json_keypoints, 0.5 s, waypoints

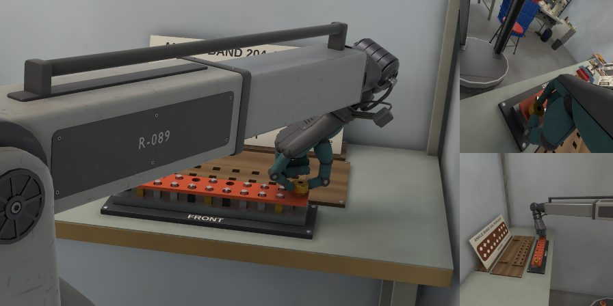R 724 19 49, 0 1 -100, -76 65 1, 6, tips 18 29 104, 18 65 105, 7 35 84, -8 31 76, -17 32 68. Base. Camera -280 -465 604, 78 48 -41, 53 -84 3
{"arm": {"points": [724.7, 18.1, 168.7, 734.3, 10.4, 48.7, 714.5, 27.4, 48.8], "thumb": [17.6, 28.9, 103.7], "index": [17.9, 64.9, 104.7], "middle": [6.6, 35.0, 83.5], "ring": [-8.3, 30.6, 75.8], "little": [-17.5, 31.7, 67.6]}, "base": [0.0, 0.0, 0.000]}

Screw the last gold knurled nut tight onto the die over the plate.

{"arm": {"points": [724.5, 17.8, 168.7, 727.4, 8.3, 48.7, 722.0, 27.6, 48.7], "thumb": [18.6, 39.9, 98.7], "index": [19.8, 53.8, 99.2], "middle": [6.7, 32.3, 76.0], "ring": [-8.1, 28.7, 68.8], "little": [-15.8, 30.6, 59.9]}}
